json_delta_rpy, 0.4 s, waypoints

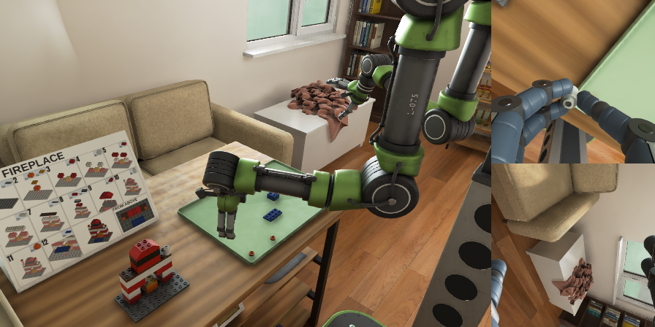R 538 -410 269, 84 -23 -50, 51 -4 86, 126, tips 0 -75 146, 12 74 147, -12 74 147. L 386 325 113, -2 -1 -100, 53 -85 0, 3, tips 0 11 144, 12 -9 146, -12 -11 147. Base. Camera -146 858 751, 58 -64 -50, -72 -69 4

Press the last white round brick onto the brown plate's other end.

{"right": {"position": {"x": -0.2, "y": 0.2, "z": 0.1}, "thumb": {"thumb_x": 0.0, "thumb_y": 0.1, "thumb_z": 0.0}, "index": {"index_x": 0.0, "index_y": -0.1, "index_z": 0.0}, "middle": {"middle_x": 0.0, "middle_y": -0.1, "middle_z": 0.0}}, "left": {"position": {"x": 35.4, "y": 139.4, "z": 67.6}, "rotation": {"roll": 1.4, "pitch": 1.8, "yaw": 25.8}, "grip": 0.00, "thumb": {"thumb_x": 0.0, "thumb_y": -9.4, "thumb_z": -4.1}, "index": {"index_x": 0.0, "index_y": 6.7, "index_z": -2.7}, "middle": {"middle_x": 0.0, "middle_y": 9.9, "middle_z": -4.0}}, "base": {"forward": 0.1, "left": -0.1, "turn_left": 0.0}}
